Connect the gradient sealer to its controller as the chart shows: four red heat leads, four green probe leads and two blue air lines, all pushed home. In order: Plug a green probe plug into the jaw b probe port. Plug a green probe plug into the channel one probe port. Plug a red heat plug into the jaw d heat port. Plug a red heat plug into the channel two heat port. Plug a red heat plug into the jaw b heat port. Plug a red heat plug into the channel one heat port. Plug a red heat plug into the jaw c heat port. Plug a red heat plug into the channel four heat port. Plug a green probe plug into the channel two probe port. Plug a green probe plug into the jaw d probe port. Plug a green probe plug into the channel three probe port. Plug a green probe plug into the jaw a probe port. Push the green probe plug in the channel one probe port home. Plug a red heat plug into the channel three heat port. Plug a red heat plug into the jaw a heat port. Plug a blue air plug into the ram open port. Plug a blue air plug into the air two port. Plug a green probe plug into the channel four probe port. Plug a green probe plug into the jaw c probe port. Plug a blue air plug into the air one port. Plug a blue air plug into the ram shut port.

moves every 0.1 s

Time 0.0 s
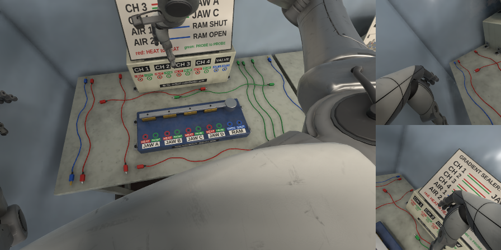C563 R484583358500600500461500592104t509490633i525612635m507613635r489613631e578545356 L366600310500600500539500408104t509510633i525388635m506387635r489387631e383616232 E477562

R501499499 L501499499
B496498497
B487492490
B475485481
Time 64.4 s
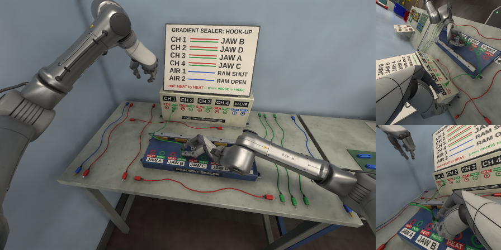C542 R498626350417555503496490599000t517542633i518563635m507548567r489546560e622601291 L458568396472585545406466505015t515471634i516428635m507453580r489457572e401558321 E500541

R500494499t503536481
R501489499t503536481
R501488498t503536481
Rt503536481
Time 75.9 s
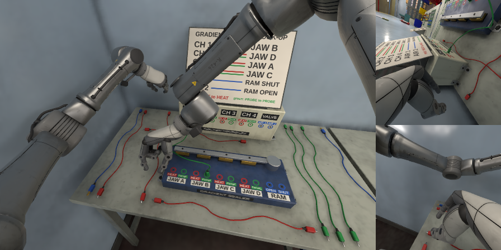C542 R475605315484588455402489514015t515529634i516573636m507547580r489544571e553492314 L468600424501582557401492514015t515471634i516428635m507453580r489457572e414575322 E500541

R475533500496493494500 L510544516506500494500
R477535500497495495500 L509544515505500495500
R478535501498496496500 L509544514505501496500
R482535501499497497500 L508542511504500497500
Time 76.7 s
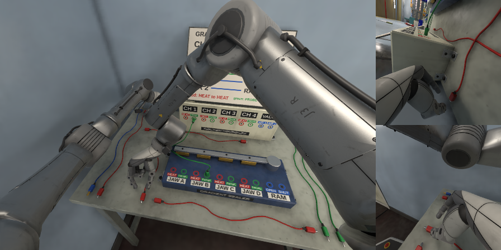C542 R462631315498586448400500504015t515529634i516573636m507547580r489544571e527517319 L473632434509577563401500514015t515471634i516428635m507453580r489457572e428587322 E500541

hold
hold
L501498497
hold
hold
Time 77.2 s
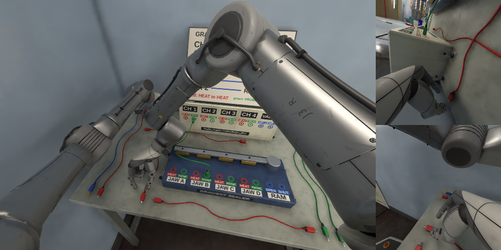C542 R461633315498586449400500505015t515529634i516573636m507547580r489544571e526518320 L473633434509577564401500514015t515471634i516428635m507453580r489457572e429587322 E500541

R502499500 L502498498
R503498500 L503498498
R503498500 L503498497
hold
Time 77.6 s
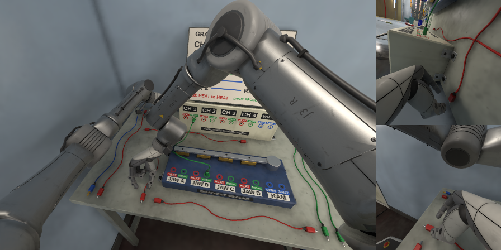C542 R462632316498586449400500505015t515529634i516573636m507547580r489544571e527518320 L474633434509577564401500514015t515471634i516428635m507453580r489457572e429587322 E500541

L501498498
hold
R501500498 L501499498
R502507493500501500500e497507501 L501505497
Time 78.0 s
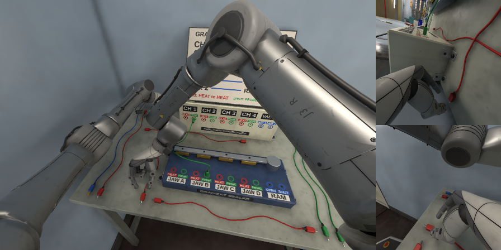C542 R462633315497586449400500505015t515529634i516573636m507547580r489544571e527518320 L474633434509577564401500514015t515471634i516428635m507453580r489457572e429587322 E500541

R502514488500503500500 L500512497501501500500
R502516489500504500500 L500515497
R502514493500504500500 L500514498500501500500
R502511496 L500511498
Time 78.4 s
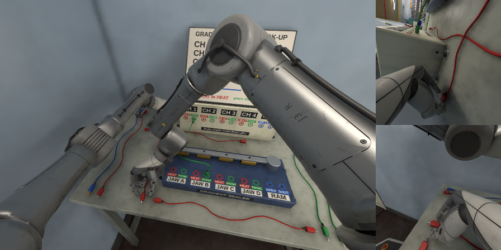C542 R462639312495586449400500510015t515529634i516573636m507547580r489544571e527522321 L474639434510576564401500515015t515471634i516428635m507453580r489457572e432588322 E500541

R501508498 L501506497
R501504499 L501502496
hold
R501500499
hold
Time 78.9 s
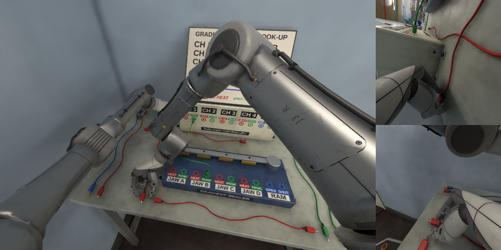C542 R462641312495586449401500510014t515529634i516573636m507547580r489544571e527525322 L474642434510576564401500516015t515471634i516428635m507453580r489457572e433588323 E500541

hold
Rt500499500
L500498497
L500498496
hold
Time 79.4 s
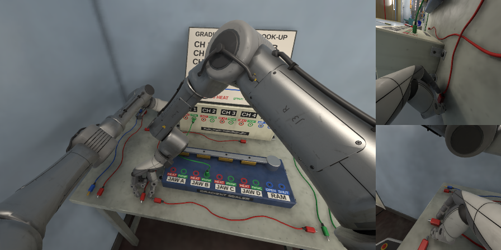C542 R462641312495586449401500510014t515529634i516573636m507547580r489544571e527525322 L473642434510576564401500516015t515471634i516428635m507453580r489457572e433588322 E500541

Rt500499501
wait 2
Rt500502500i500496500 Lt501497500i500502500
Rt501505500i500495500 Lt501495500i500504500
Ri500494500 Lt501495500
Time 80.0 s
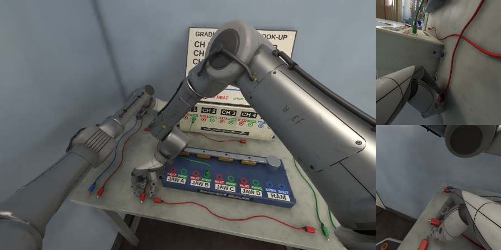C542 R462641312495586449401501510012t515530635i516570636m507547580r489544571e527524322 L473642434510576564401500516011t515469634i516429635m507453580r489457572e433588322 E500541

Rt501506500i501494500 Lt501495500i500504500
Rt501505500i501494500 Lt501496500i500504500
Rt501505500i501494500 Lt500496500i500504500
Rt501506500i500494500 Lt501496500i501504500
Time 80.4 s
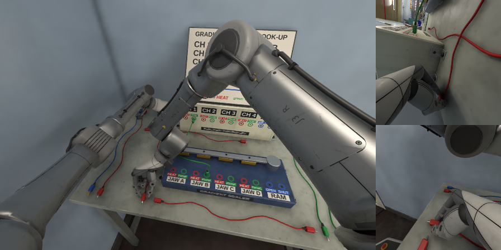C542 R462641312495586449401501510004t516535635i517564636m507547580r489544571e527524322 L473642434510576564401500516004t516463634i517434635m507453580r489457572e433588322 E500541

Rt501508497i501492497 Lt501496500i501505500
Rt503526489i505476488m500500497r500500498 Lt501494498i501506498
Rt505540479i508462477r500500497 Lt503477490i504523490m500500497r500500497
Rt506543477i509460476m500500496r500500497 Lt505462480i507537479
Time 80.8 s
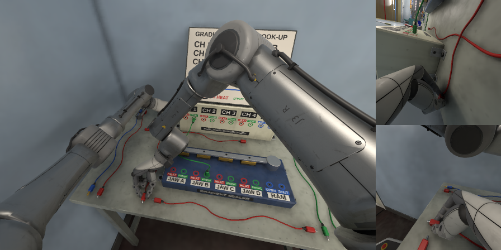C542 R462641312495586449401500510000t516538634i517561635m507548578r489544569e527525322 L473642434510576564401500516001t517461634i518436635m507453580r489457571e433588322 E500541

Rt504535483i507467482m500500497r500500497 Lt506457476i508541475m500500496r500500497
Rt502527489i505474488m500500497r500500497 L501498497t506458476m500500497r500500497
Rt502520492i504479491m500500497r500500497 Lt506459476m500500497r500500497
Rt502520492m500500497r500501497 Lt506459476i509541474m500500497r500500497
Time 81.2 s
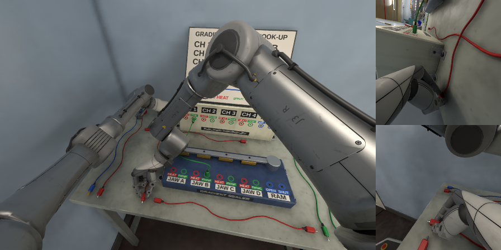C542 R462641312495586449401500510000t517538634i518562635m507548574r489544566e527525322 L473642434510576564401500516000t517459633i517436635m507453575r489457567e433588322 E500541

Rt502520492m500500497r500501497 Lt506460477i509542474m500500497r500499497
Rt502520493m500500497r500501497 Lt505460477m500500497r500499497
Rt502520493m500500497r500501497 Lt505460477m500500497r500499497
R501496499t502520493m500500497 L501495496t505460477m500500497r500499497
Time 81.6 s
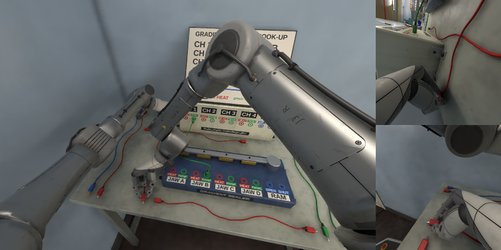C542 R462641312495586449401500510001t516538634i521562636m507548570r489545562e527525322 L473642434510576564401500516000t517459633i517436635m507452572r489456563e433588322 E500541

R501490500t502521493m500501497r500501499 L501488495t505460477m500500497
R503483501501501500500t503521492r500501499 L500479493t505460477m500499497r500499499
R505478502t503521492 L501469490t505460477r500498499
R507474501502502500500t503523491i501477490 L502459488500499500500t505460477e479496498
